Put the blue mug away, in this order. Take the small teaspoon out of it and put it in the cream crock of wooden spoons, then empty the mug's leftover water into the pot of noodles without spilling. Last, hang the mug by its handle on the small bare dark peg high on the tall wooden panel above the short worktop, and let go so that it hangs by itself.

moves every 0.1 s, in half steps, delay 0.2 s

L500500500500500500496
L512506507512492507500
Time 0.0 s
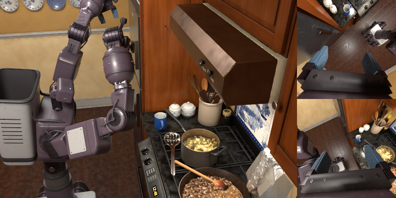C530 R466634603511561579599500486094e468675515 L436636729530594486432511428094e401633661

L529514517529482517492
L541518520547474524500e585536452
L543514522563470523500e604554429
L529506515555476517500e597558441
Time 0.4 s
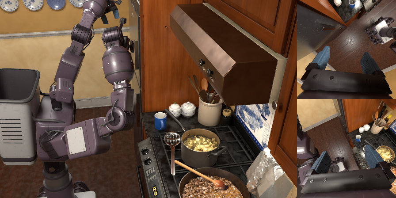C530 R465634603512561579599499486094e468675515 L439638731523597501437516424086e406635658

L510500506530488510500e571548476
L498500504e552538505
Le543534516
L502502500e541534522
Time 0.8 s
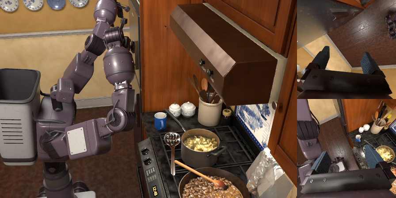C530 R466634602511561579599500486094e469675516 L444639734511594533445533423086e424645649

Le537534524
Le535534528
Le533534530
L504500502514496503496
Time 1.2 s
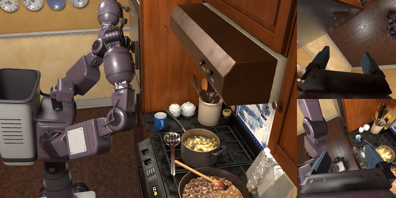C530 R466634602511561579599500486094e469675515 L444640734511594533445533423086e433652652

L514498505544486510500
L522494501569478516491
L524490499581478518500
L520486495583480518487
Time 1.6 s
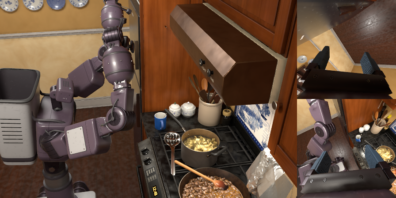C530 R465634603512561579599499486094e468675515 L445639735504586551448546428086e441661653

L515482489583482518500
L517480477585486520496
L526482469585490522500
L534484466583494524496
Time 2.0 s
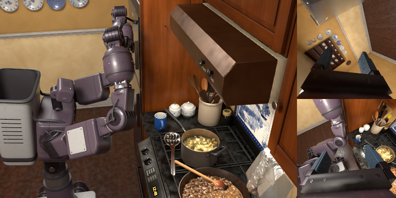C530 R466634603511561579599500486094e469675516 L449636733485541590448574458069e456686644

L538486466583496526500
L542486460581496528496e511640519
L548490456579498530500e501630528
L552494453576498532496e494622540
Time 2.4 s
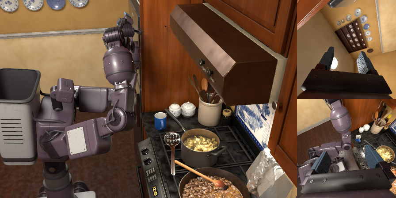C530 R466634603511561579599500486094e469675515 L457632726480480596435576502061e464716643

L557500451574496536500
L559504447572496538496
L561508441570494540500
L559512439568492539495
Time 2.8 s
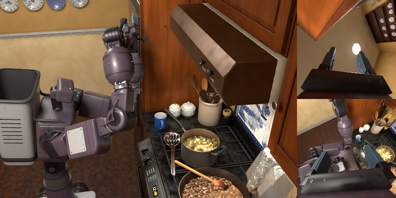C530 R466634603511561579599500486094e469675515 L468631715491430571419546535053e463742650

L555516441564490537500e483548521
L553518443562490535496e490528496
L557524439564490537500e489528515
L559532437568490539496e481534557
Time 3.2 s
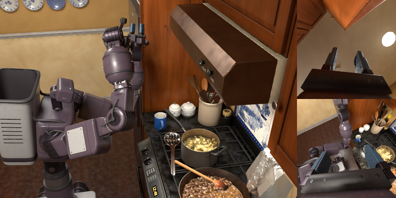C530 R466634603512561579599500486094e468675515 L480634703511406531409503542044e459757659

L563542439568488541500e476532585
L561544441568486543496
L557550443568484541500
L555554449566482541500
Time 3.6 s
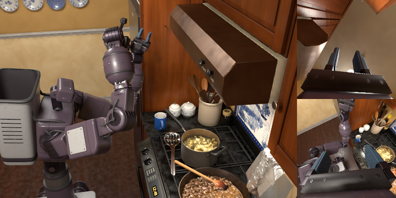C530 R466634603511561579599500486094e468675515 L493641689539409487412459526036e455763667

L552560459564482539500
L550562464560482537500
L541558474551484531500
L531548484537488524500
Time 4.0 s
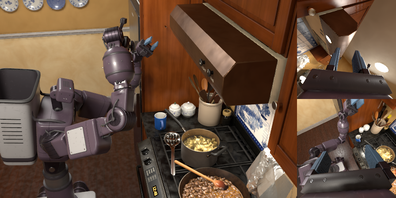C530 R466634603511561579599500486094e468675515 L505653678565438457428432489036e449764686

L516526495521494513500
hold
hold
hold
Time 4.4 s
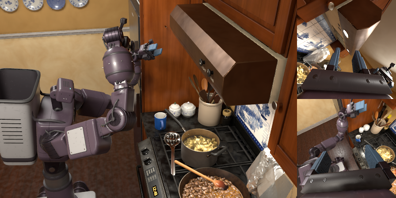C530 R466634603511561579599500486094e469675515 L510661675576458450439427469036e445762696

hold
L500524502508496508500
L502552504519494519500
L502580508529492529500e466510542
L501596510536490536500e459508550
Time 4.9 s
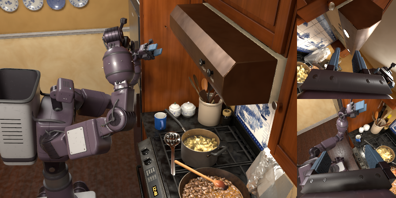C530 R466634603511561579599500486094e469675515 L510663675577461450441426466036e444762697

L502606508540490540500
L503608510540490540500
L501606512540490540500
L499608512540490540500
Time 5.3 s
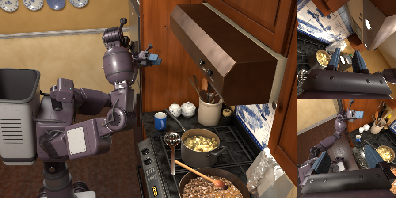C530 R466634603511561579599500486094e469675515 L510682677587494450463425445036e436764708

L497606512540490540500e470488537
L497606514540488540500e477486529
L499604514540488540500
L497604516540490540500
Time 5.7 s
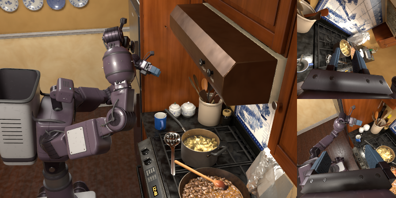C530 R466634603511561579599500486094e469675515 L510705679586532461488437423036e428762717

L495604516540490542500
L495604516540490542500
L495600516540488540500
L493596516538490538500e506492498
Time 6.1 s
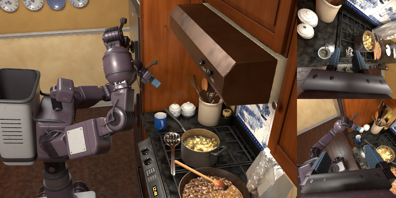C530 R466634603512561579599500486094e468675515 L510727683574565482510462408036e424759722

L493580512532492532500e508494494
L496560508525494525500e506486500
L498532506513496513500e502484504
L498512502504498504500
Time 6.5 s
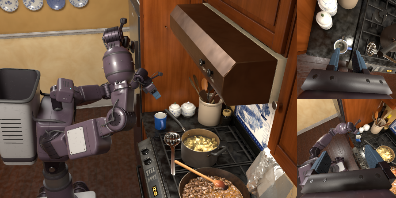C530 R466634603511561579599500486094e468675515 L509747686554584507524493403036e424756723

hold
L500498500
hold
hold
